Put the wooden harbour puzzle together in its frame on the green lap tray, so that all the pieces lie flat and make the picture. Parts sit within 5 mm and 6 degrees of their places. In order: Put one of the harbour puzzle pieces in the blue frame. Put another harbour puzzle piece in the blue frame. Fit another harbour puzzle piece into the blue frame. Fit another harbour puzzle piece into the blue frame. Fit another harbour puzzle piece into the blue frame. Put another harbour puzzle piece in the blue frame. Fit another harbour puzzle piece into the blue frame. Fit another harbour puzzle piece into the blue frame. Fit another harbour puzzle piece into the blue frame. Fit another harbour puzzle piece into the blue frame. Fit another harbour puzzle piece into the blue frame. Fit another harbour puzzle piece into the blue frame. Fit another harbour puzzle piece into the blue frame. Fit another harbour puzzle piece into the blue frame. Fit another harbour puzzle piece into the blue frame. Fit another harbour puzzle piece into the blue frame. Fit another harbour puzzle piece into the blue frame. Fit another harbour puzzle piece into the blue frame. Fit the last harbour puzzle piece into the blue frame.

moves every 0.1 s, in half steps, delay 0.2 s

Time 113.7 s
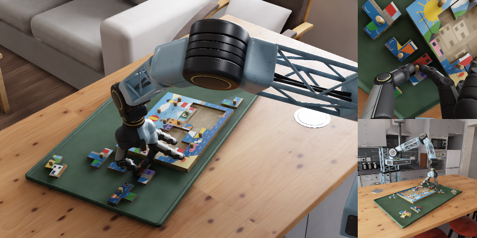C535 R467777589501599515591493540009t500481676i530625657m500513679r470620661e517638501

Ri500494505m500498499r500501499
Ri500495504
hold
hold
hold
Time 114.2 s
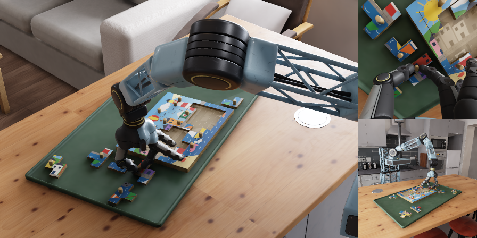C535 R467777589501599515591493540010t500480676i530617663m500513678r470617664e517638501

Ri500499501r500503498
hold
hold
R500498500
hold
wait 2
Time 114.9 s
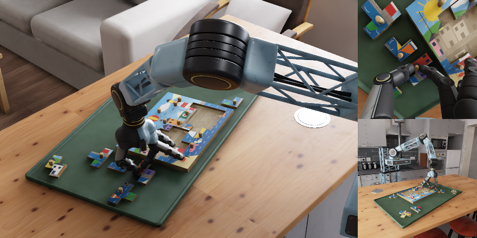C535 R467777589501599515591493540010t500480676i530616664m500513678r470619662e517638501

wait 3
R500484500
R501470503e506486490
R503460507500494500500
R509462513500486500500
R515470528500470500500
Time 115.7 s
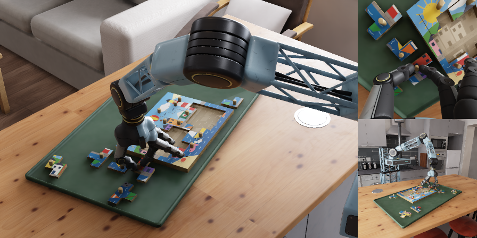C535 R467774589501599515591493540010t500480676i530616664m500513678r470620662e518637500

R526480542500454500500
R532490555500442500500
R534496559500436500500
R536500563500432500500
R536500563499432502500
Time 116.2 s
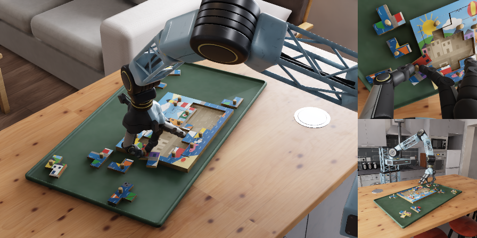C535 R472767597496599515574493567010t500480676i530616664m500513678r470620662e522626511

R536498563499432502500e539464607
R536498563499432502500
R537498561498430499500
R536498563500432500500
R534500562499436502500
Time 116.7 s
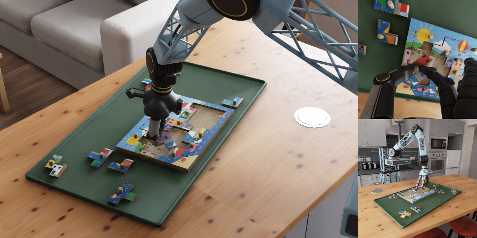C535 R481767613488599510521493598010t500480676i530616664m500513678r470620662e532616538

R528500553499444502500
R521502539500458500500
R514508523500472500500
R508516510500486500500
R505516508500494500500
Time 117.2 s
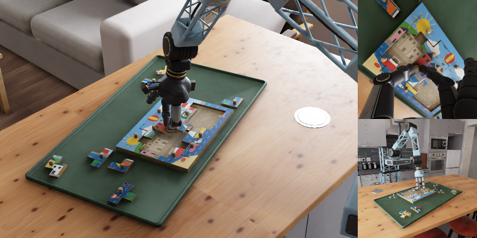C535 R489767628485599502468493594010t500480676i530616664m500513678r470620662e542614561

R501512503
R500506500
hold
hold
hold
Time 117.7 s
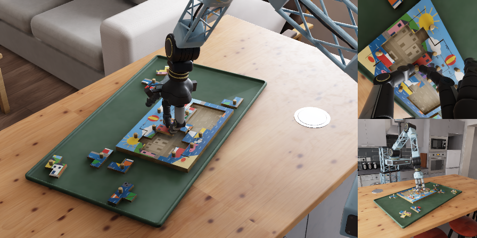C535 R490771629485599501461493592010t500480676i530616664m500513678r470620662e543616565

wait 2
R498502503495502497500
R496504507492504495500
R497508505
R499506502
R503506499
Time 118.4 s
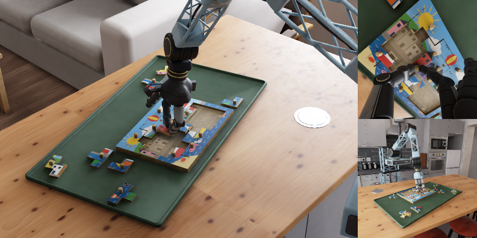C535 R490771630487599498463497593010t500480676i530616664m500513678r470620662e542618566

R502508501
R499510502
R498508503
R499506502
R500508500
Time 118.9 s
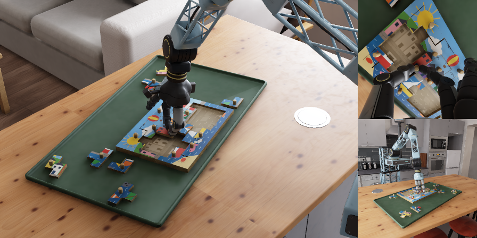C535 R489774630487599498463497593010t500480676i530616664m500513678r470620662e541620567

hold
hold
hold
hold
hold
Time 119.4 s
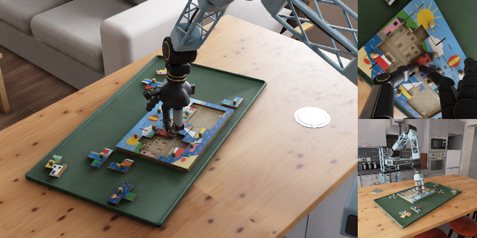C535 R489775630487599498463497593010t500480676i530616664m500513678r470620662e541620567

Rm500499500
R500498500t500499500m500499500
Rm500501500
R500498500
Rt500499500m500502500
Rt500498500
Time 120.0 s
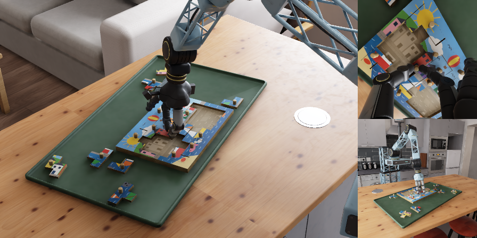C535 R489775630487599498463497593011t500480676i530616664m500514678r470620662e541620567

Rt500495500i500502499m500506500r500501499
R500492500t500492500i500505496m500510500r500503497
R500482500i500506495m500510500r500504497
R497476498500502500500t500496500i500506495r500504497
R490478494499504502500
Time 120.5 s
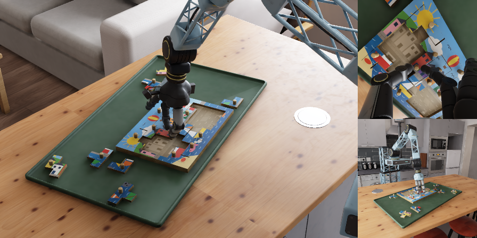C535 R489774630487599498463497593024t500474676i530619662m500521678r470621660e541620567

R469482485499512502500i500503497r500501499
R447488476499522502500i500501499m500501500
R422494463501532503500r500502498e458518443
R404498454502538504500i500503497r500503497e449526430
R393500449502542504500e445534423
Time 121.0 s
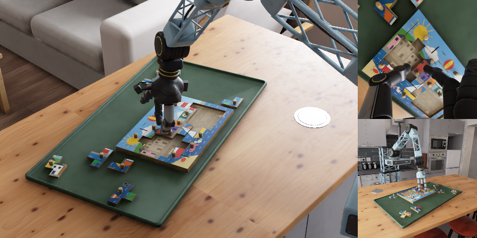C535 R481769627485599499474498597031t500472676i530622659m500526678r470622659e539618562

R387500446501546506500e445542418
R384502444503548507500e444550413
R382502443504548505500
R380500444504548505500
R381500445504548505500r500504496
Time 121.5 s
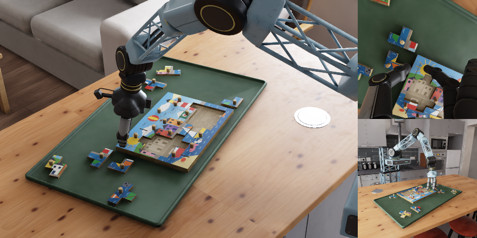C535 R452769613482598507515496599031t500472676i530622659m500526678r470622659e525628542

R383500446506548506500
R385502447506546506500
R393502449504544505500
R404502457505538503500
R424502467505530503500
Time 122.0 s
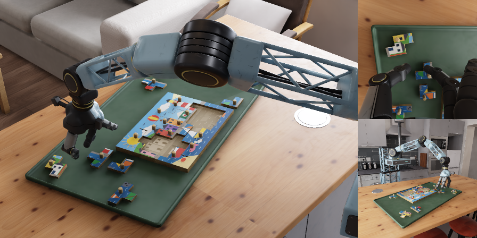C535 R421769599484597517555494583031t500472676i530622659m500526678r470622659e513649522

R447504476502522504500
R468504487501514503500
R483506494501508503500
hold
R498502499
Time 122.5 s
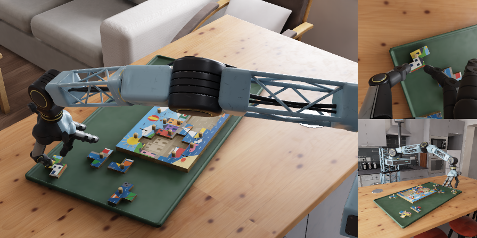C535 R405769592488597523572493569031t500472676i530622659m500526678r470622659e509668519

hold
hold
R500500500
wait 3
R492508509t500504500i500503497m500497500r500502498
R484516518t500505500m500495500
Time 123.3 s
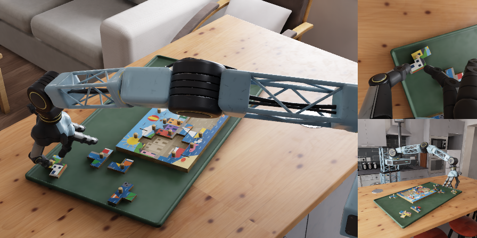C535 R405770592487596523573493568031t500472676i530622659m500526678r470622659e509669519

R480524525t500505500
R481526523t500505500i500503497m500495500r500503497
R486522515t500505500m500495500
R492516509t500505500m500495500
R498508503t500505500m500495500
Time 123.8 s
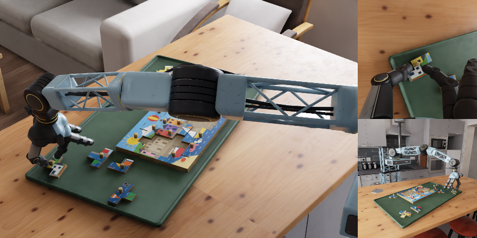C535 R401774596487596523573493568022t500477676i530621660m500521678r470621660e508678527

Rt500505500m500495500
Rt500505500m500495500
Rt500505500m500495500
R499500502t500502499i500503498m500497498r500503497
Ri500501499m500497498r500501499
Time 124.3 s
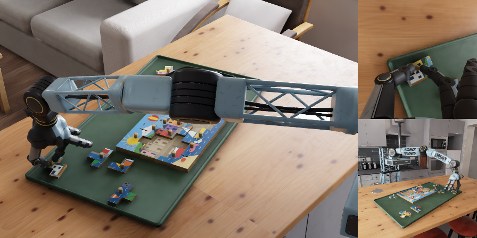C535 R400777597487596523573493568010t500483676i530621660m500515678r470620661e508681529

Ri500499500
Rt500501499i500497502r500501499
R501496498i500495504r500501499
R500484500
R502472501
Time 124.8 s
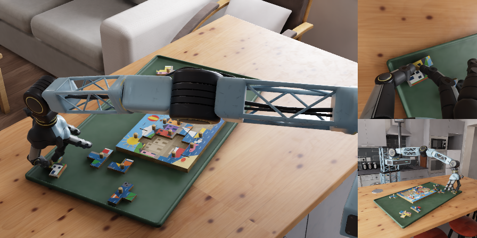C535 R400777597487596523573493568009t500483676i530620661m500515678r470618663e508681529

R510464504500496500500
R520464506500490500500
R538468512500480500500e506428468
R558480517500470500500e507418469
R575490523500462500500
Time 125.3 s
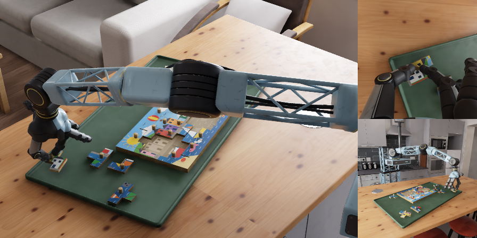C535 R402770598486596523570494571009t500483676i530617664m500515678r470617664e509673527

R587496526501456498500
R593498528501452498500
R595498529498452499500
R595498529498452499500
R596498532498450499500
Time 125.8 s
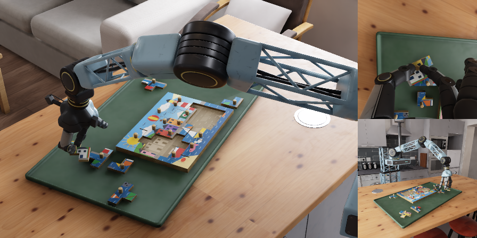C535 R421768603479596517541493591009t500483676i530616664m500515678r470617664e514648524

R599498531501448498500
R602498533501446498500
R605498533498444499500
R607498536498442499500e567450596
R605498535498444499500e562462589
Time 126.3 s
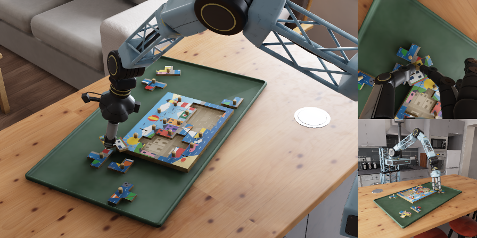C535 R447768611474596506496492600009t500483676i530616664m500515678r470617664e527626544

R596498532498450499500
R574502525498460499500
R552506519498472499500
R531512510498484499500
R516516505498492499500
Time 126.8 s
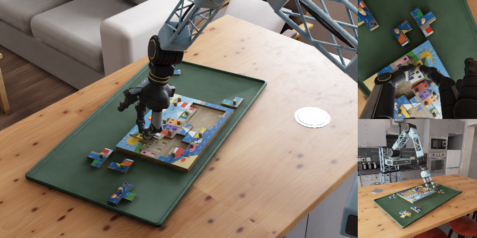C535 R472767618474596494452492587009t500483676i530616664m500515678r470617664e543616565

R506516501
R503512502
hold
hold
hold
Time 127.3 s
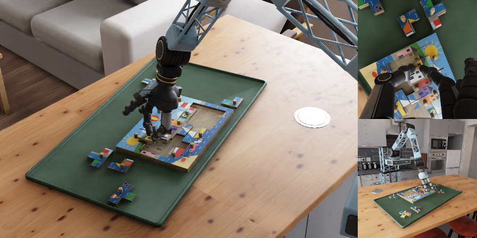C535 R476771620475596491445493583009t500483676i530616664m500515678r470617664e545617570

R500500500
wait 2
R500502500501498498500
R500506500
R498510499
R499512502
R500510504
